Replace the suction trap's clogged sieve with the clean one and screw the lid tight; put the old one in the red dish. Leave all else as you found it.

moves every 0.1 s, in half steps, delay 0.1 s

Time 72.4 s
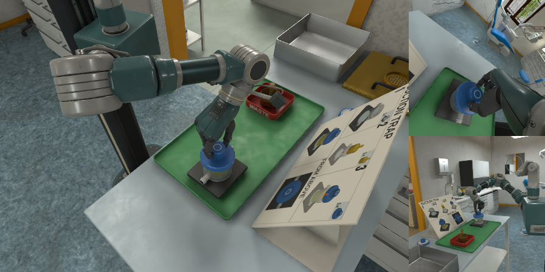C550 R506634351500600500420499440021t516522624i516571625m507545563r490543556l478542551e452567338

R499500503502544499500t500501500i500501500
R497500504502486499500t500499500i500502500
R497500504500432500500t500499500i500502500e485494496
R498500505499402498500t500498500i500502500
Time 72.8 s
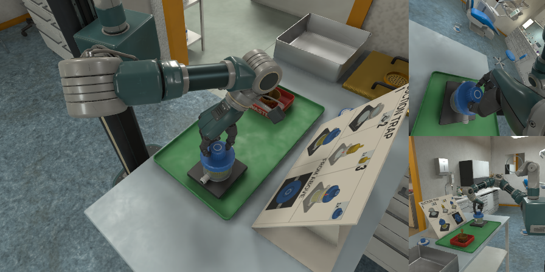C550 R506634351500600500411500454024t517520625i515573625m507545563r490543556l478542551e454569339

R500498504499394498500t500497500i500503500e461494483
R499498503499392498500i500502500
R499498503497392499500
R499498503497394499500t499498500m500499504r500499502l500499501e429516463
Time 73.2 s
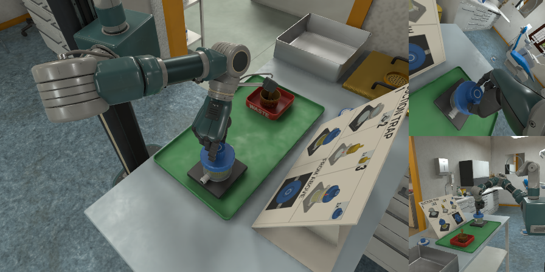C550 R506634352500600501468500405028t517518625i515576625m507545563r490543556l478542551e446567336

R499498503499394498500i500501500m500500506r500498506l501498505
R500498504499394498500m500500506r500499505l500498504
R499498503499394498500m500500506r500499503l501498506e405552455
R499500503499394498500t499500500m500499505r500500502
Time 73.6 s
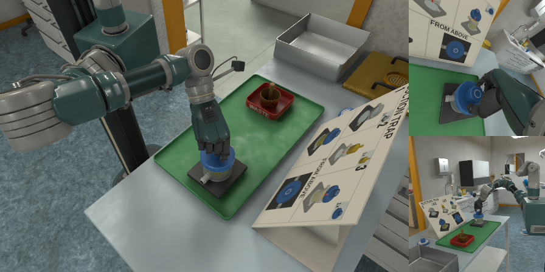C550 R506634352500600500543500410030t516516625i515577625m507545569r490541561l478540555e430573327

R497498504499394498500t499502500m500499504r500499505l501499504
R498500501500396500500t499506500i499496501
R498500501500398500500e431566482
R501500502501420497500t500505500i500495500
